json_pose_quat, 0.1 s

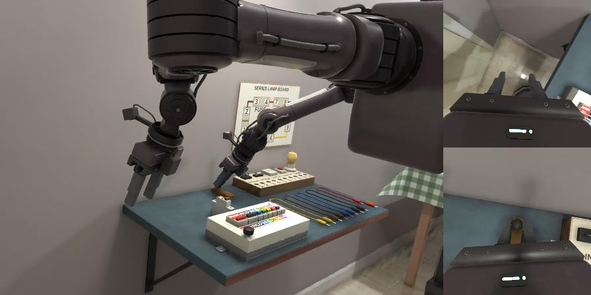R 684 -111 42, 51 13 -85, 26 -97 0, 23. L 407 384 170, 28 14 -95, 36 -93 -3, 51. Base. Camera -228 791 458, 70 -68 -22, -67 -73 12
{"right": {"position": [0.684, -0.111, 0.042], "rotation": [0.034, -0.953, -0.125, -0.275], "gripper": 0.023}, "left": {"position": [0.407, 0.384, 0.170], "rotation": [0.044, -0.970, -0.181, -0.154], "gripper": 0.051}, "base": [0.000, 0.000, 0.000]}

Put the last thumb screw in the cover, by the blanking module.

{"right": {"position": [0.679, -0.110, 0.072], "rotation": [0.037, -0.951, -0.138, -0.274], "gripper": 0.012}, "left": {"position": [0.400, 0.368, 0.166], "rotation": [0.050, -0.956, -0.254, -0.139], "gripper": 0.035}}
